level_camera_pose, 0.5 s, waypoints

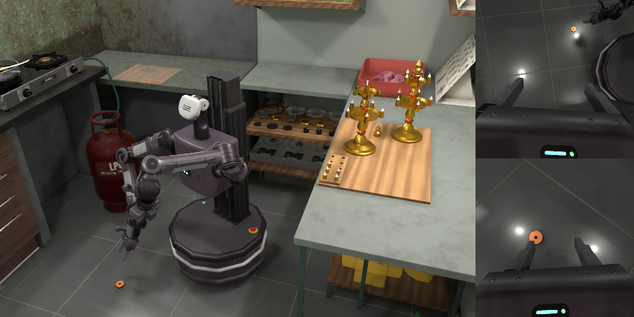R -682 1617 1747, -52 82 -25, -42 1 91, 70. L -403 1048 1289, -30 93 19, 54 0 84, 110. Base. Camera 1763, -2 51 86, 100 4 0
R330904687448582475458501591070 L399762572470593519554500584110 B500500500

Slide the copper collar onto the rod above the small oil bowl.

R331924670442575468451500587070
